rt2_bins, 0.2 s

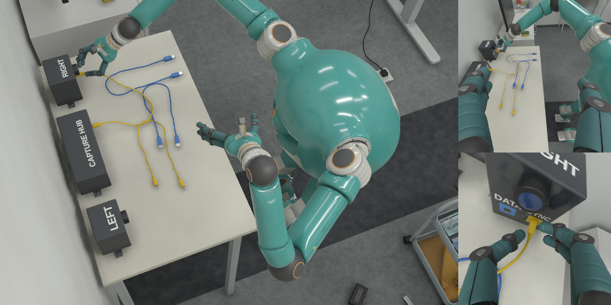R 656 -523 64, 74 -10 -67, 25 -88 40, 23, tips 0 -22 145, 12 14 145, -12 20 146. L 368 44 383, -2 -88 -47, -100 6 -7, 126, tips 0 75 145, 12 -74 147, -12 -74 147. Base. Camera 696 732 1621, -21 -43 -88, -92 39 3

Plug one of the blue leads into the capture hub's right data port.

0 108 130 146 130 129 109 186 128 126 128 128 135 128 128 133 129 128 128 128 128 128 128 0 128 128 128 128 128 128 128 128 128 128 128 128
